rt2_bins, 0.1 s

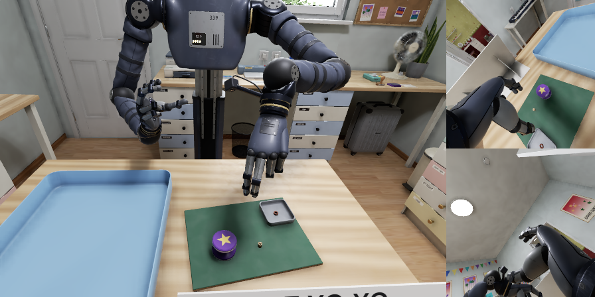R 461 -70 304, 26 83 50, 57 -55 61, 80, tips 15 -1 124, 23 94 125, 6 94 125, -10 40 66, -21 39 60. L 636 139 187, 0 0 -100, -96 28 0, 80, tips 15 1 125, 24 -94 126, 7 -94 125, -10 -40 66, -21 -39 60. Base. Camera 1038 56 504, -85 2 -52, 0 100 4

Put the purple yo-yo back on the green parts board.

1 128 128 128 128 128 128 41 128 128 128 128 128 128 128 128 128 128 128 128 128 128 128 128 128 128 128 128 128 42 128 128 128 128 128 128 128 128 128 128 128 128 128 128 128 128 128 128
